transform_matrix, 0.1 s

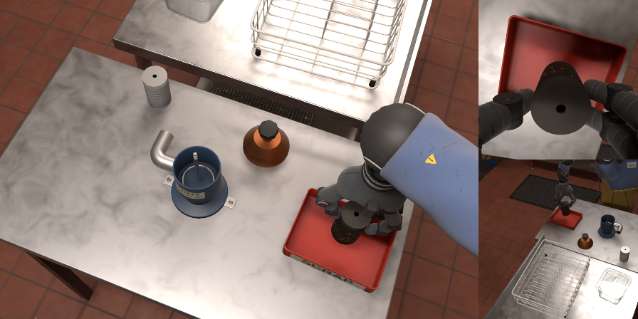R 332 -609 1016, 0 1 -100, -53 -85 -1, 45, tips 0 -34 176, 15 34 178, -15 34 178. Camera 87 -288 1918, 42 -16 -90, -31 -95 2
matrix: 0.851 -0.526 -0.001 0.332 -0.526 -0.851 0.009 -0.609 -0.006 -0.007 -1.000 1.016; gripper: 0.045; thumb: 0.000 -0.034 0.176; index: 0.015 0.034 0.178; middle: -0.015 0.034 0.178

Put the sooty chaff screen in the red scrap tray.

matrix: 0.841 -0.541 -0.001 0.330 -0.541 -0.841 0.005 -0.611 -0.003 -0.003 -1.000 1.009; gripper: 0.031; thumb: 0.000 -0.006 0.166; index: 0.015 0.013 0.172; middle: -0.015 0.012 0.172
